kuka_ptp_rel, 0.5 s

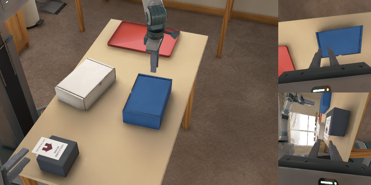R joints 14 67 -60 59 164 -89 -51, 351 -471 96, 6 97 -22, -1 -22 -98, 36. L joints 93 12 -125 73 104 -58 59, 685 73 162, 0 0 -100, 3 -100 0, 26. Torso joints 856. Base. Camera 967 -1016 1106, -22 68 -70, 95 30 -1

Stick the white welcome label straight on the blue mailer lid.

R: PTP_REL {A1 -8.24, A2 -2.41, A3 13.26, A4 7.57, A5 -7.12, A6 6.00, A7 5.18}
R: GRIP(0.0)
L: PTP_REL {A1 -0.08, A2 -0.08, A3 -0.01, A4 -0.13, A5 0.00, A6 0.01, A7 -0.03}
